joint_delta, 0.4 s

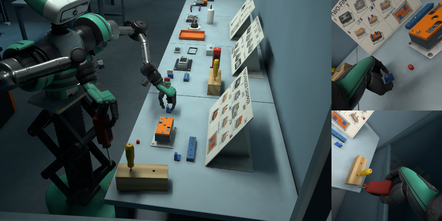R joints 138 74 -114 128 -109 86 -134, 438 -297 294, 0 -31 -95, 100 1 0, 37, tips 13 18 124, 22 70 125, 7 71 126, -10 43 56, -21 37 54. L joints 55 76 -77 131 28 -64 78, 417 245 31, 1 -1 -100, -99 -14 -1, 17, tips 15 -24 124, 15 -69 125, 6 -44 74, -10 -40 66, -21 -39 60. Torso joints 297. Base. Camera 975 -943 883, -36 75 -55, 90 43 0

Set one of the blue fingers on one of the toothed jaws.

R501499501500501501500485t501517497i500493499m499490497r500500500l501500500 L498501499501497501502496t501496500i500505500m500499500r500500499l501500500 B500500500
